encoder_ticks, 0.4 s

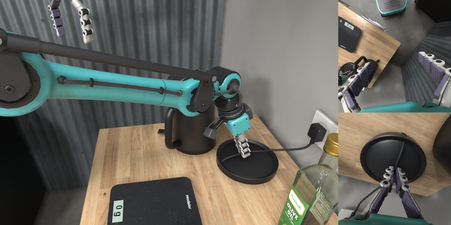R joints 22 76 112 -6 69 15, 801 -512 46, 29 -21 -93, 59 81 0, 5. L joints -22 33 91 0 90 22, 610 -57 357, 0 0 -100, 0 100 0, 116. Torso joints 285. Camera 250 -677 531, 65 53 -54, 61 -79 -3
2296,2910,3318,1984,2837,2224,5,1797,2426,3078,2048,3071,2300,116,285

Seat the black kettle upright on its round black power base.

2293,2926,3292,1946,2860,2349,44,1796,2426,3078,2047,3071,2300,116,285
